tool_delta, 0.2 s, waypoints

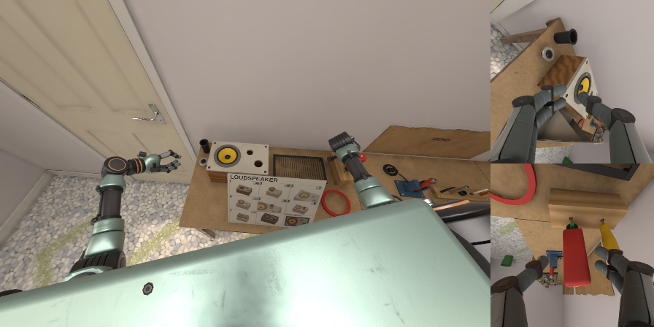R 529 692 426, 64 76 11, -14 -2 99, 70, tips 0 -44 146, 12 42 147, -12 43 147. L -315 640 399, 58 61 54, 44 -79 42, 17, tips 0 17 145, 12 -16 147, -12 -17 147. Base. Camera 1670, 0 86 51, 100 0 0

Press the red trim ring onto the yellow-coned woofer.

R495501458500500500499t500500500i500500500m500500500 L500500500500501500499t500500500i500500500m500500500 B500500500
